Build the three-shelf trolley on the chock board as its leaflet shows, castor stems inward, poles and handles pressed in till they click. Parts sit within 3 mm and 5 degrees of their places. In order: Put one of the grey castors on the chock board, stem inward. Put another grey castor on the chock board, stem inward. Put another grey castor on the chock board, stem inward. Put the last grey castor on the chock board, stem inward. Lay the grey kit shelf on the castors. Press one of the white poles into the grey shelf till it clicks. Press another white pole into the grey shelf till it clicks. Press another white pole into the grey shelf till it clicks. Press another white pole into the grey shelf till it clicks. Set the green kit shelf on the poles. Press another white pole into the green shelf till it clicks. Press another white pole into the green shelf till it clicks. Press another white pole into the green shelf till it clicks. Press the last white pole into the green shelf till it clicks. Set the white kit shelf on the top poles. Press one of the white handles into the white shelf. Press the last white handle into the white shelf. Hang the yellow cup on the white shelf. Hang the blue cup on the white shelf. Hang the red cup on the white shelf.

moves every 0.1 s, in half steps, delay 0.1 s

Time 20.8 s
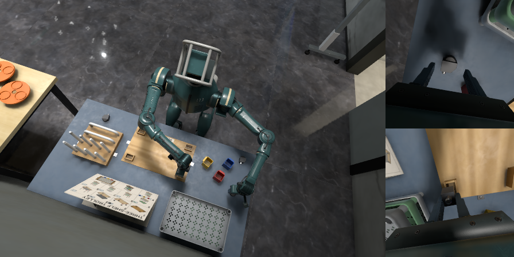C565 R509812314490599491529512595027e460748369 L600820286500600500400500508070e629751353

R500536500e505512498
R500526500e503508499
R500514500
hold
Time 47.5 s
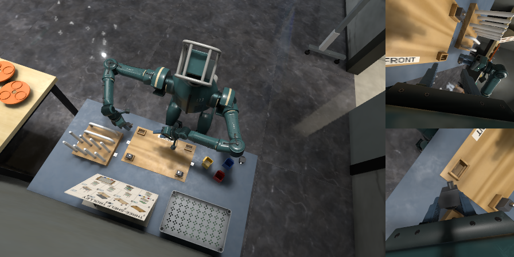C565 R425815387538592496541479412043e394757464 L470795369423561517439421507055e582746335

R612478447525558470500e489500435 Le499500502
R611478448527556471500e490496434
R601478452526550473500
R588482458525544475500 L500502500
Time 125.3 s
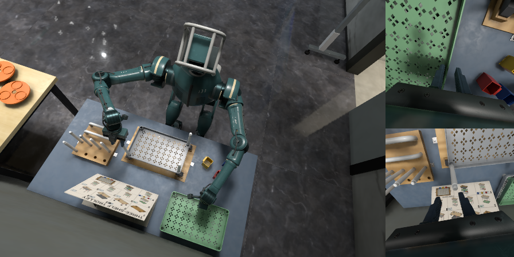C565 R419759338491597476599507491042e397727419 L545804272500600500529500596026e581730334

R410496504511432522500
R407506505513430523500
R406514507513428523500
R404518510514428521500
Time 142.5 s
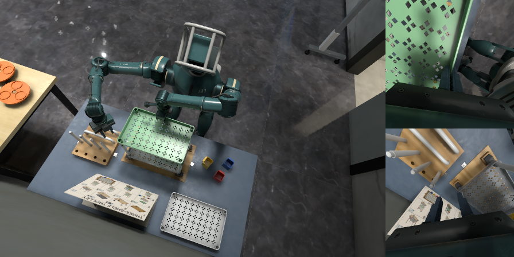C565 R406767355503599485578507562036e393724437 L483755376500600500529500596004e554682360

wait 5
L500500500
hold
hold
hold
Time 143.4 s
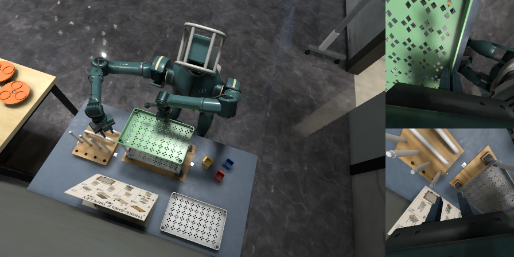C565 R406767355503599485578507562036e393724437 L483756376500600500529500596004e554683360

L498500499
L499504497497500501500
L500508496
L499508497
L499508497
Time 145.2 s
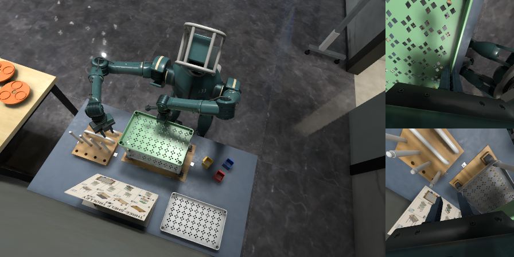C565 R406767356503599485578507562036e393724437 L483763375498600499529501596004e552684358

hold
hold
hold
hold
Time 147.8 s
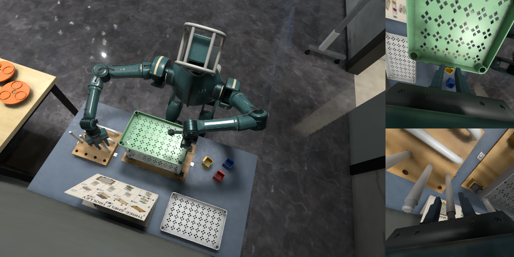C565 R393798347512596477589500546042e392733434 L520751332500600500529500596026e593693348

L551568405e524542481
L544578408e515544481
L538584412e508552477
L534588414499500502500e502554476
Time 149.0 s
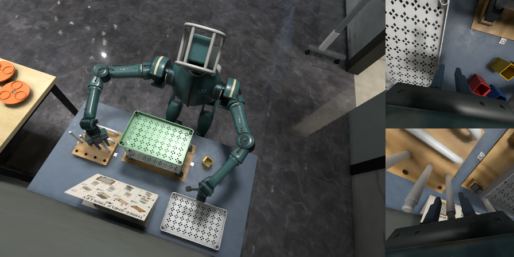C565 R393798347512596477589500546042e392733434 L544807278500600500529499596026e584732334

L504540468
L497518485
L496506495
L498500499
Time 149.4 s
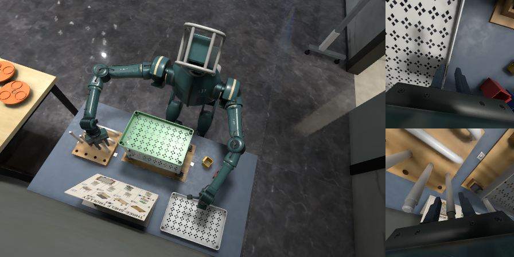C565 R393798347512596477589500546042e392733434 L545815272500600500529500596026e579738334

hold
R500500500500500500460
R500500500500500500460
R500500500500500500462
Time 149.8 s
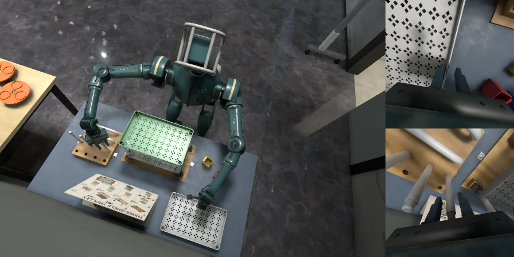C565 R393798347512596476589500546029e392733434 L545815272500600500529500596026e580738334

hold
hold
hold
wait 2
R500484500
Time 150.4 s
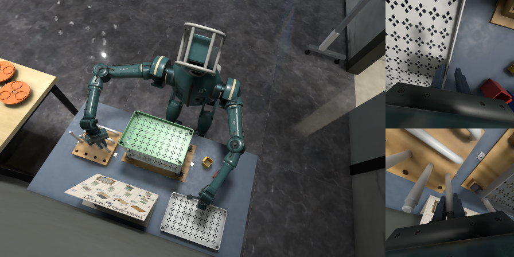C565 R393798347512596477589500546016e392733434 L545815272500600500529500596026e580738334

R500466500
R500450500
R503440499e501478498
R511422492
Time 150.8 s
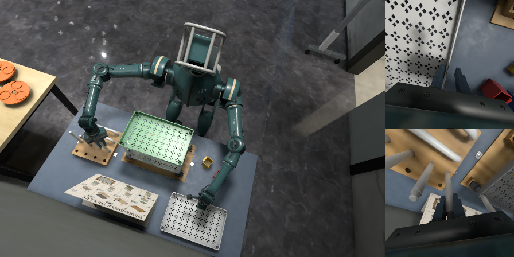C565 R393790347512596476589500546016e392731435 L545815272500600500529500596026e580738334

R526408482
R543404471497500501500
R557406460495500502500
R570412453492500502500e514462462
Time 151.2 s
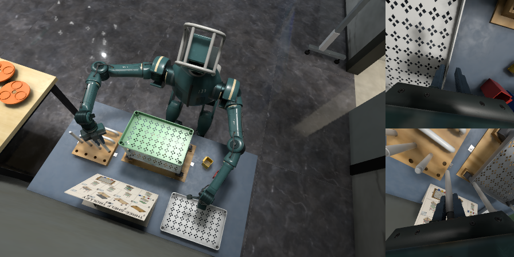C565 R399770342511596475589501545016e394725429 L545815272500600500529500596026e580738334

R578418451492500502500
R584422452493500501500
R590428455496500500500
R593430457496500500500
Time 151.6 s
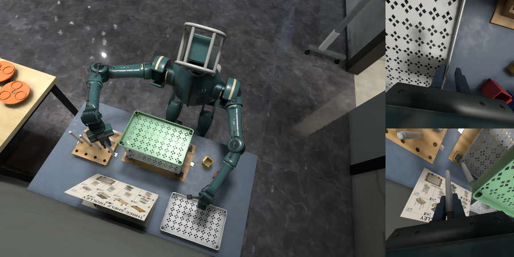C565 R417752332510595470589505545016e399716419 L545815272500600500529500596026e580738334

R594432459496500500500e538456446
R598436464497500501500e544452447
R601438468497500501500e547458446
R605440470e553458447
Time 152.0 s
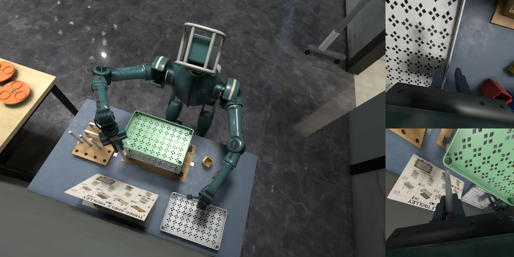C565 R438738323509594468589507545016e408707407 L545815272500600500529500596026e580738334

R605444472e559458448
R608446476e566460449
R609448479501500498500e571462452
R611452482504500497500e579464454
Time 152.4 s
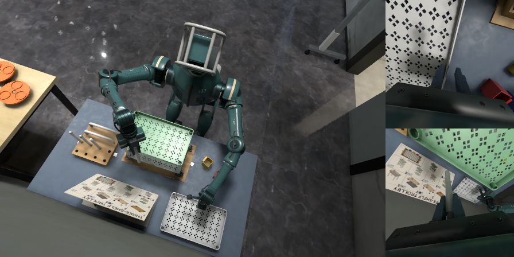C565 R461726317509594467589507545016e422698395 L545815272500600500529500596026e580738334

R615456484504498497500e586466457
R616460487504498497500
R616464491505498498500
R612472494506498497500
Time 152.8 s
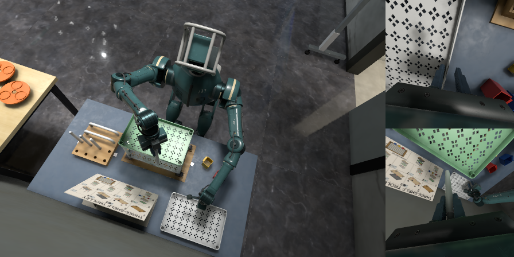C565 R485716314511595471589504545016e442692386 L545815272500600500529500596026e580738334

R604480496506500497500
R580494499505500498500
R554506501504500497500e542496493
R525518500
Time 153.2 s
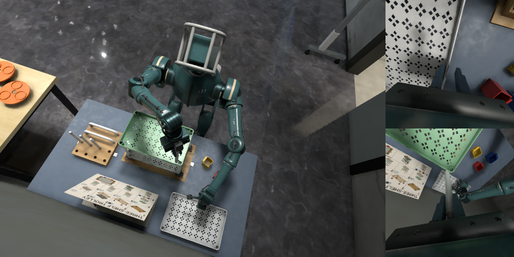C565 R506713314512596475589500546016e458691382 L545815272500600500529500596026e580738334

R507524499
R500520500
hold
hold
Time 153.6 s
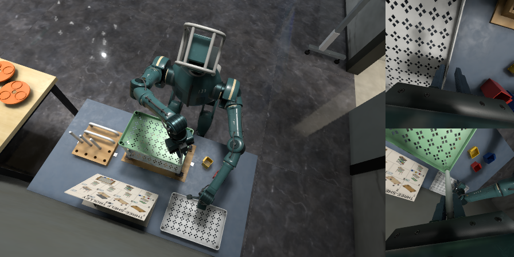C565 R508717314513596476589499546016e456692382 L545815272500600500529500596026e580738334

hold
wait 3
R500502500
R499506497501500503500
R499510497
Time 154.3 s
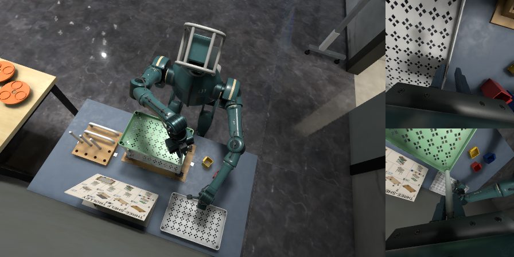C565 R507718313513596476589500546016e457692382 L545815272500600500529500596026e580738334

R501512498
R500512500
R500512500
R500512500
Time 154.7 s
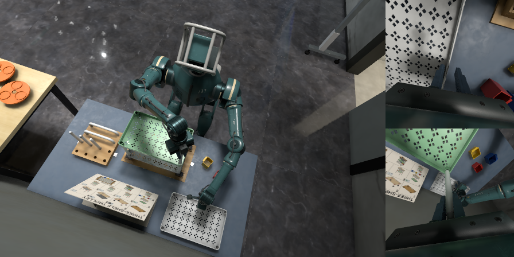C565 R507720313512596476589500546016e456693381 L545815272500600500529500596026e580738334

R500512500
R500510500
R500510500
R500512500
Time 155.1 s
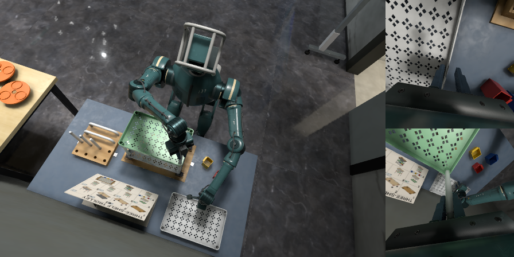C565 R507723313512596476589500546016e455694381 L545815272500600500529500596026e580738334

R500512500
R500510500
R500510500
R500512500
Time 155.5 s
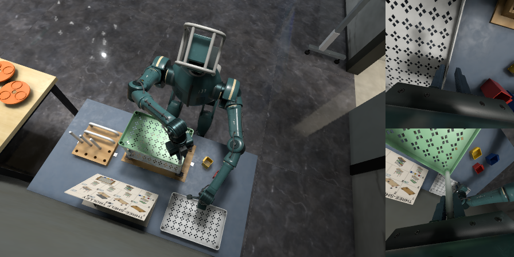C565 R508725313512596476589500546016e453695380 L545815272500600500529500596026e580738334

R498512499
R498512499
R500510500
R500510500499500502500
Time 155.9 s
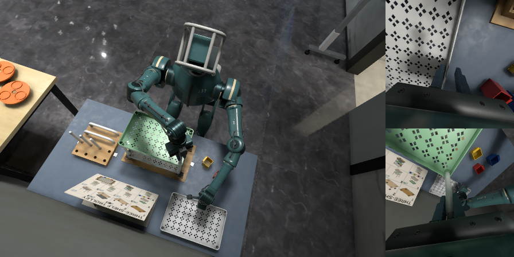C565 R507727313512596476589500546016e452696380 L545815272500600500529500596026e580738334

R500514500
R501518498
R499524497
R499528497
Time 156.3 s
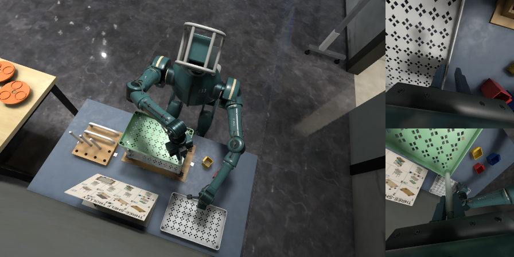C565 R508728314512596475589500546016e452696380 L545815272500600500529500596026e580738334

R499530497
R499502497
hold
hold
hold
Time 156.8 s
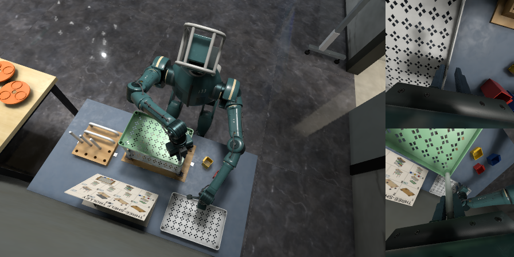C565 R508728313512596476589501546016e452696380 L545815272500600500529500596026e580738334

hold
hold
R500500500
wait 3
R500500500500500500526
hold
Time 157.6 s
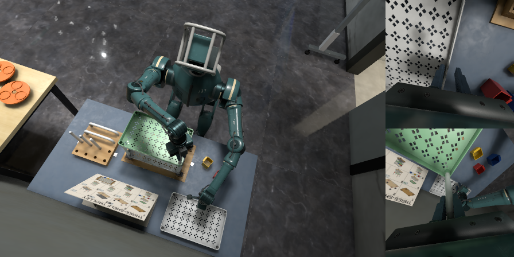C565 R508728313512596476589501546019e452696380 L545815272500600500529500596026e580738334

hold
hold
hold
hold
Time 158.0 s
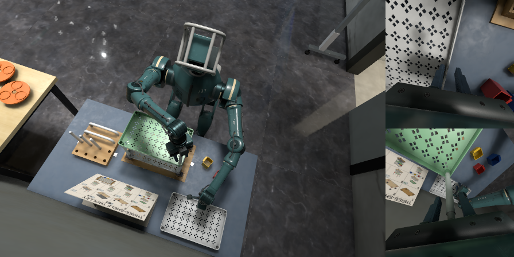C565 R507728313512596476589501546042e452696380 L545815272500600500529500596026e580738334

R500498500
R500482500
R500464500
R500440500
R498426499
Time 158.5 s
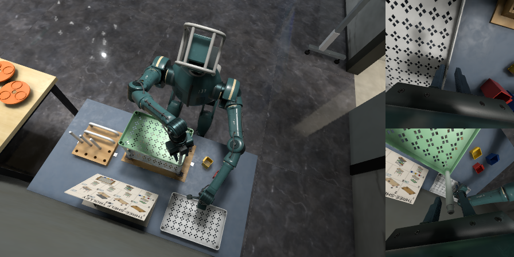C565 R507720313512596476589501546042e456694381 L545815272500600500529500596026e580738334

R491436504502500501500
R476454512
R443474522504500500500e460484520
R413490535506498501500
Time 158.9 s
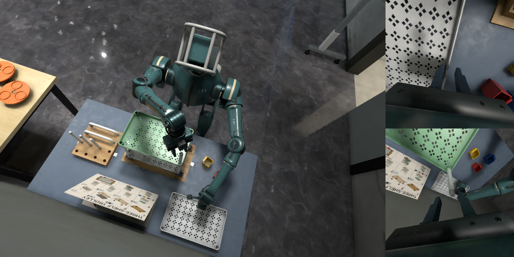C565 R501709316511597477589500546042e456689383 L545815272500600500529500596026e580738334

R392508542508498502500
R384522543507500504500
R381534541507500504500e397522540
R382540539508500502500e404526544
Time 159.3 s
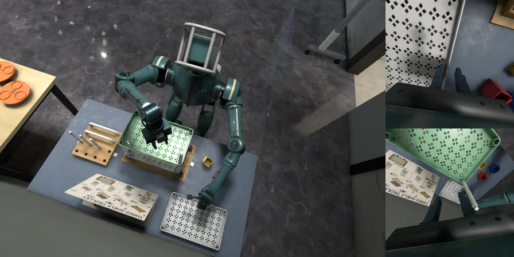C565 R477713325510598482589500546042e434692391 L545815272500600500529500596026e580738334

R383544537508500502500e412532546
R385550534507500504500e421536546
R386554532505500503500e427538547
R386556530505500503500e434538551
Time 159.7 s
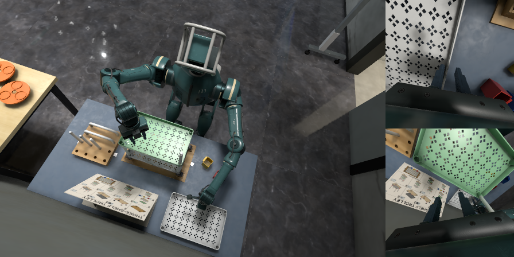C565 R452724333508599487589499547042e416700401 L545815272500600500529500596026e580738334

R386558530505500503500
R389558529505500503500
R389562529507500504500
R389564529506500506500
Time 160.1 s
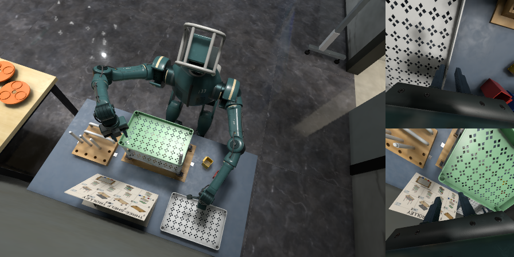C565 R428737339507599491588498547042e404709412 L545815272500600500529500596026e580738334

R390564528504500505500e468532544
R392564529504500505500e473530542
R393568527506500506500e478530536
R393572527507502504500
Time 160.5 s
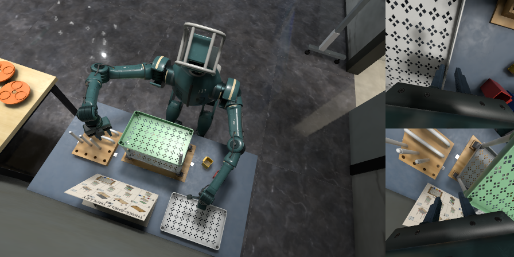C565 R404751345504600495588499547042e398717421 L545815272500600500529500596026e580738334

R397574527505502503500
R403580525504500505500
R414588522504500505500
R429594519504500505500
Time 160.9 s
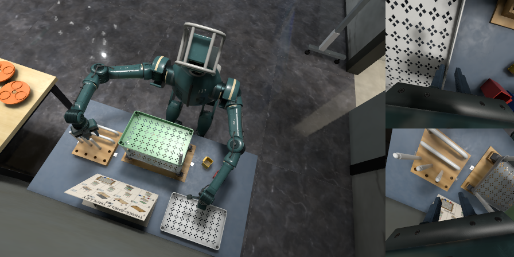C565 R383769351502600499589499546042e395724425 L545815272500600500529500596026e580738334

R455596512e495528509
R481592506e496522503
R496582500
R500572500
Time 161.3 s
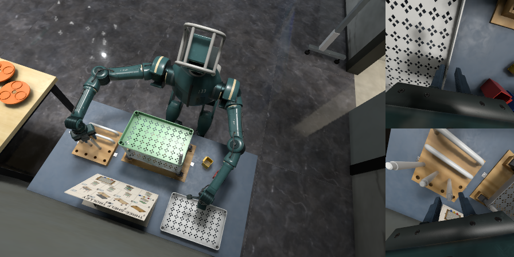C565 R377789353500600500589499547042e394730426 L545815272500600500529500596026e580738334

R500558500
R500542500
R501522498
hold
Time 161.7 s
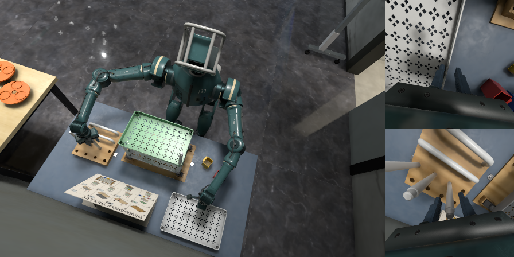C565 R377798353500600500589500547042e394733425 L545815272500600500529500596026e580738334

hold
R500498500
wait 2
R500500500500500500460
R500500500500500500460
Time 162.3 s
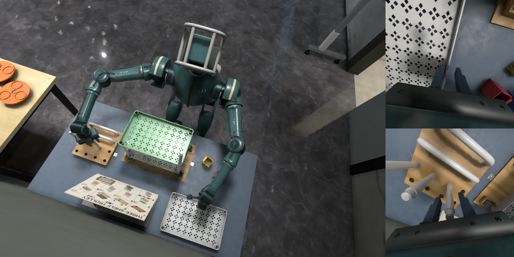C565 R377798353500600500589500547037e394733425 L545815272500600500529500596026e580738334

R500500500500500500462
hold
hold
hold
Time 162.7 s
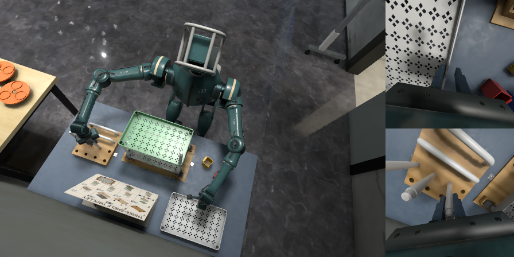C565 R377798353500600500589500547016e394733425 L545815272500600500529500596026e580738334

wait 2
R500482500
R500464500
R500446500
R502434501
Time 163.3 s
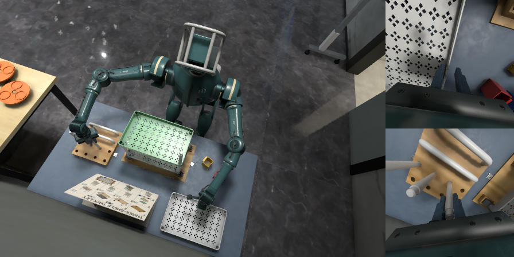C565 R377793353500600500589500547016e394731426 L545815272500600500529500596026e580738334

R506416501502498501500e503468504
R514398503501496503500e503462504
R528386503503494504500e505460503
R541384504503492504500e506460492
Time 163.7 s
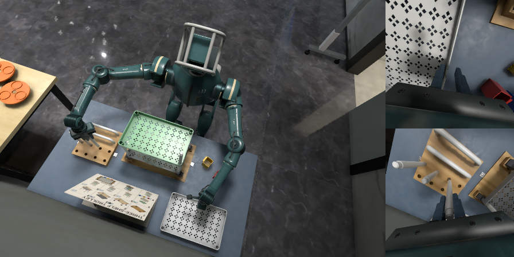C565 R379773353499600500588501548016e395724427 L545815272500600500529500596026e580738334

R554386504503488504500e508462493
R562390506504486505500e512460490
R570396508504486505500e515456485
R580402507504486505500e521442486
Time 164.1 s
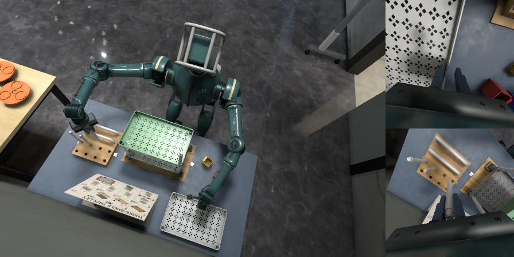C565 R391749354495600502583503556016e397715425 L545815272500600500529500596026e580738334

R588408506504484505500e528424490
R594414507504484505500e538414493
R601424506505482503500e547410498
R605430506504482502500e554412497
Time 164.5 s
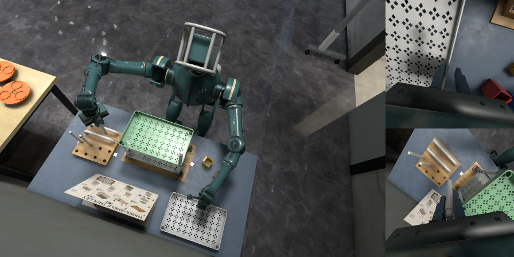C565 R410729356491599504576504565016e405697423 L545815272500600500529500596026e580738334

R610436506504484500500e550430491
R614444507503484499500e546448481
R617452506503484499500e547458475
R620458505503482499500e551462473
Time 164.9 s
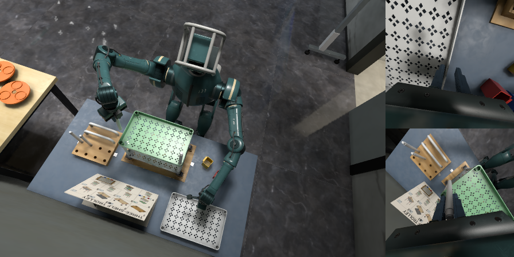C565 R435716357489599505567503574016e416684420 L545815272500600500529500596026e580738334

R622466504501482498500e554466472
R624472505500484496500e556468471
R626478506500484496500e559470470
R629484505500482496500e560474468
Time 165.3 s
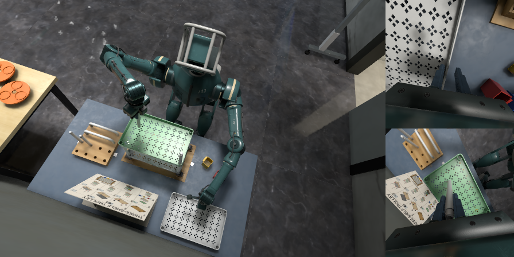C565 R461709358490599505557502582016e428677413 L545815272500600500529500596026e580738334

R629492505501482494500e563478468
R629498505499482493500e566482469
R629504505498482492500e566488469
R628510507498482492500e563496463
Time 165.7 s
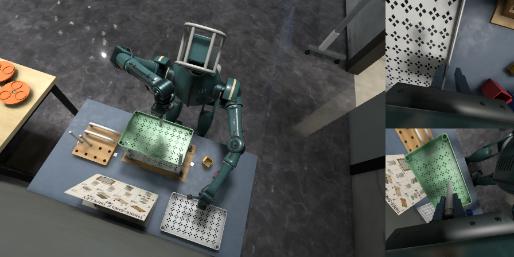C565 R489708359493600503545500589016e443673406 L545815272500600500529500596026e580738334

R626518506497482489500e562502465
R617524506497482489500e561502471
R593526504498486492500
R564528503497490494500
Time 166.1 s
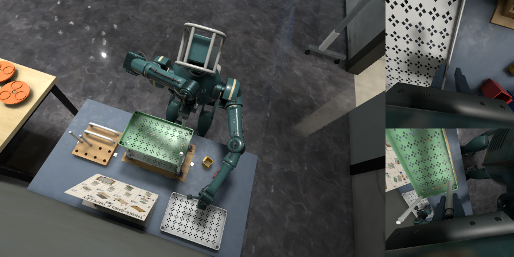C565 R516712361499600501533499594016e456673400 L545815272500600500529500596026e580738334

R531532501
R509530500
R501518498
hold
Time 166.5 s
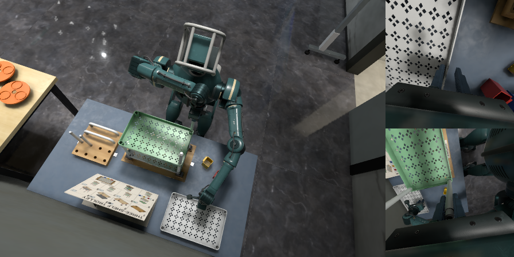C565 R522718361501600500530500595016e457674398 L545815272500600500529500596026e580738334

hold
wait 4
R499502502
R499508502
R499510502
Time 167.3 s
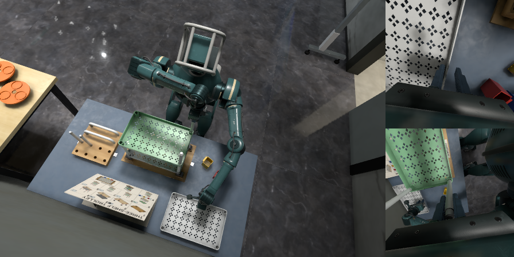C565 R522719361501600500530500595016e456675398 L545815272500600500529500596026e580738334

R499510502
R500510500
R500512500e501498503
R500512500
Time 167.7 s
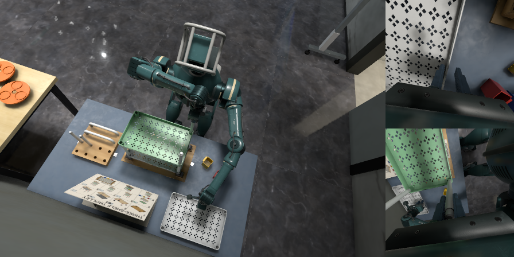C565 R522721361501600500530500595016e456675397 L545815272500600500529500596026e580738334

R500510500
R500510500
R500510500
R500510500
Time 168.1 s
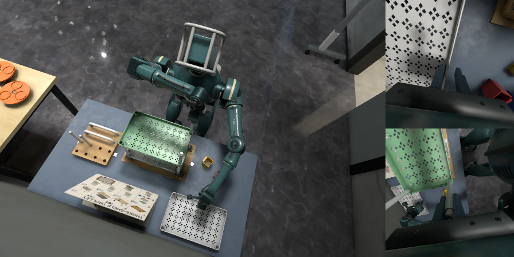C565 R522723361501600500530500595016e455675397 L545815272500600500529500596026e580738334

R500510500
R500512500
R500512500
R500510500
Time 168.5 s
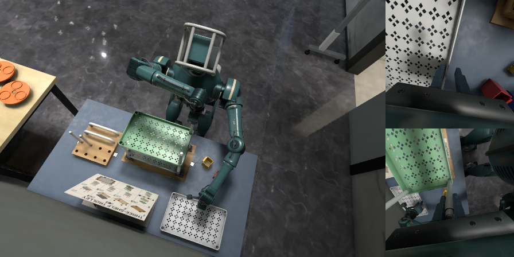C565 R522726361501600500530500595016e455676397 L545815272500600500529500596026e580738334

R500510500
R500512500
R500512500
R500510500
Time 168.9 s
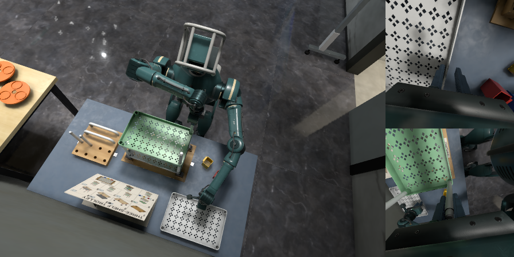C565 R522728361501600500530500595016e454676396 L545815272500600500529500596026e580738334

R500514500
R500518500
R500522500
R500526500
